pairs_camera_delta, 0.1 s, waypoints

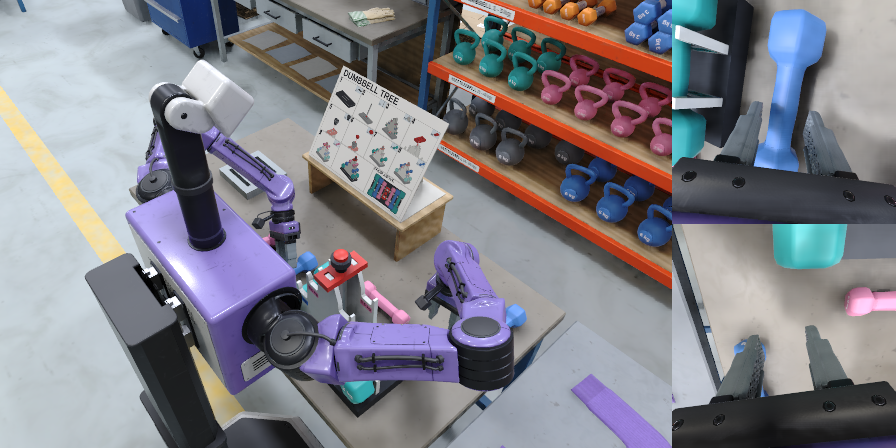R 256 225 1244, 1 72 70, -75 -45 48, 44. L -141 112 1506, 8 98 17, -55 -10 83, 44. Base. Camera 1181, -1 -72 -70

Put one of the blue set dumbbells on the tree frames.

R: position x=+0 y=+0 z=+0 | L: position x=+1 y=+17 z=+3 rotation rx=-0.3 ry=+0.7 rz=+0.6 | base forward=+0 left=+0 turn_left=+0.0
